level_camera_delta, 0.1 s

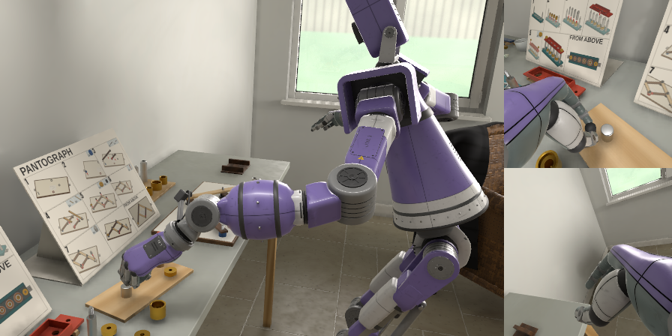R 271 421 1896, -81 58 12, 15 0 99, 19, tips 15 23 124, 15 71 126, 7 44 74, -10 40 66. L -223 538 889, -29 88 37, 79 0 62, 4, tips 15 -34 124, 15 -61 125, 7 -44 67, -10 -41 58. Base. Camera 1422, 1 30 95, 100 -4 0

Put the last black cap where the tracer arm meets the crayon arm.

R500500500500500500499t500500500i500501499m500500499r500500500 L511475545500505499496t502488496i502513495m500500497r500500499 B500500500
